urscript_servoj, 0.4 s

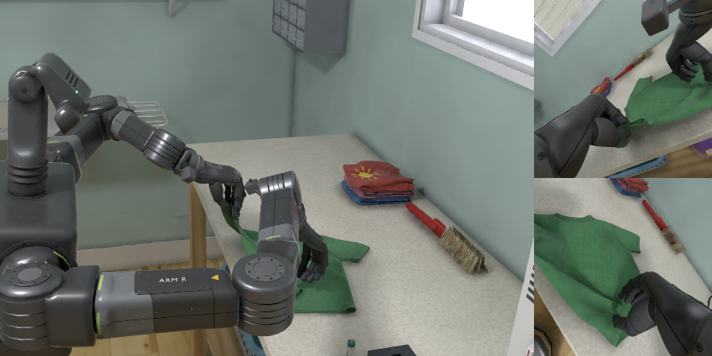R joints 97 11 -84 83 70 -79 50, 532 52 907, -19 -9 -98, 90 39 -21, 30, tips 15 25 124, 21 70 126, 4 69 125, -12 69 121, -27 72 110. L joints 108 69 -92 140 48 -81 80, 448 243 970, 26 2 -97, -96 -9 -26, 0, tips 14 -40 125, 22 -51 126, 4 -50 126, -12 -47 122, -28 -48 110. Torso joints 216. Base. Camera 131 -1046 1638, 27 88 -40, 96 -28 3
servoj([1.6845, 0.1975, -1.4712, 1.4573, 1.2264, -1.3847, 0.8655]) # right
rq_move(176) # right
set_thumb([0.015, 0.025, 0.124]) # right
set_index([0.021, 0.070, 0.126]) # right
set_middle([0.004, 0.069, 0.125]) # right
set_ring([-0.012, 0.069, 0.121]) # right
set_little([-0.027, 0.072, 0.110]) # right
servoj([1.8918, 1.2054, -1.6131, 2.4440, 0.8389, -1.4076, 1.3902]) # left
rq_move(255) # left
set_thumb([0.014, -0.040, 0.125]) # left
set_index([0.022, -0.051, 0.126]) # left
set_middle([0.004, -0.050, 0.126]) # left
set_ring([-0.012, -0.047, 0.122]) # left
set_little([-0.028, -0.048, 0.110]) # left
set_torso([0.216])
set_base([0.000, 0.000, 0.0000])

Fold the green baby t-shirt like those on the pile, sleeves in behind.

servoj([1.6494, 0.2043, -1.4867, 1.4702, 1.1892, -1.3551, 0.8820]) # right
rq_move(175) # right
servoj([1.8920, 1.2063, -1.6131, 2.4437, 0.8392, -1.4066, 1.3891]) # left
rq_move(254) # left
set_thumb([0.017, -0.060, 0.117]) # left
set_index([0.020, -0.038, 0.121]) # left
set_middle([0.005, -0.043, 0.123]) # left
set_base([0.000, 0.000, 0.0001])
